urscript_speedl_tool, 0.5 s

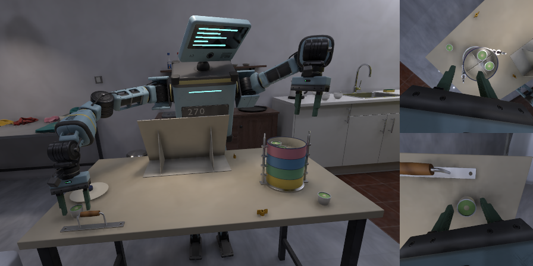R -453 439 622, 5 99 -12, -95 1 -32, 62. L 367 160 729, -10 99 -9, -66 0 76, 50. Base. Camera 1287, -1 29 96, 100 5 0

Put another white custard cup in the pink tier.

speedl(in_tool([0.000, 0.000, 0.001, -0.01, 0.01, 0.00]), a=5) # right
rq_move(172) # right
speedl(in_tool([0.000, 0.000, 0.000, 0.00, 0.00, 0.00]), a=5) # left
rq_move(139) # left
set_base([0.000, 0.000, 0.000])
